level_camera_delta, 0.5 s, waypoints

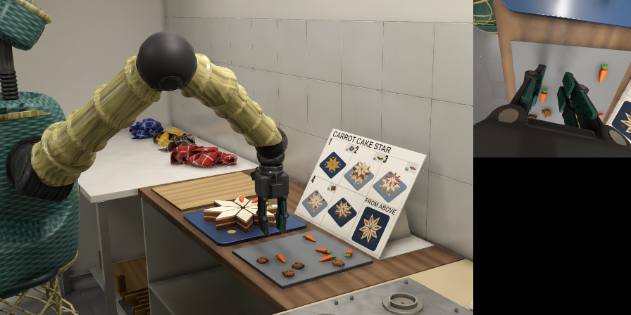R 75 594 1573, 0 100 1, 96 0 28, 34. Base. Camera 677, -1 25 97, 100 4 0

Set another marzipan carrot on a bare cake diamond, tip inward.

R521524426499494500500 B500500500
